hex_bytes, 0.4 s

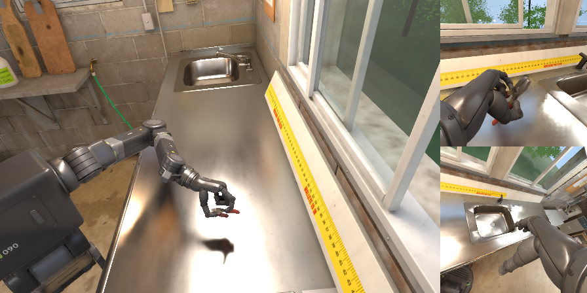R -399 185 312, 0 100 0, 74 0 -68, 96, tips 15 -12 123, 21 106 124, 4 106 125, -13 107 122, -28 104 102. L -52 653 513, 31 71 -63, -93 37 -4, 14, tips 19 -26 107, 20 -65 108, 6 -45 63, -10 -43 56, -22 -42 51. Camera 1789, -6 61 79, 100 9 0

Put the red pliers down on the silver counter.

7FD80580180080080000080080080080080080080080080080080080080080080080491A99D5E761699BFFF800800800800800800800800800800800800800800800
